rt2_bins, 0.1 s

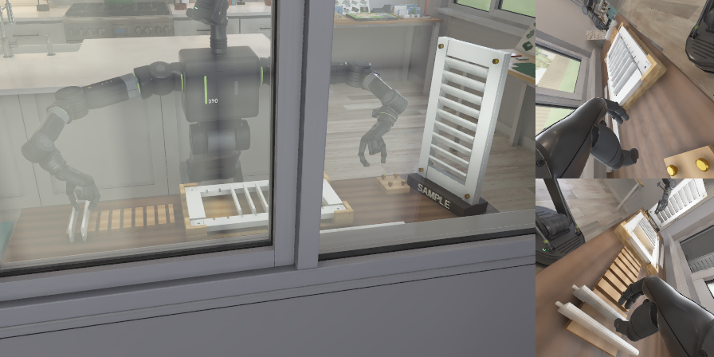R 441 -518 856, 21 -1 -98, 6 100 0, 23, tips 15 28 125, 24 66 126, 6 66 125, -10 40 66, -21 39 60. L 462 457 907, 42 5 -91, -12 99 0, 53, tips 15 -13 124, 24 -81 126, 6 -81 125, -10 -40 66, -22 -39 59. Base. Camera 1936 -357 1653, -86 25 -45, 27 96 1

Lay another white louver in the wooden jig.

0 128 128 124 128 128 128 201 128 130 128 128 125 128 128 127 128 128 128 128 128 128 128 128 128 128 128 128 128 113 128 128 128 128 128 128 128 128 128 128 128 128 128 128 128 128 128 128
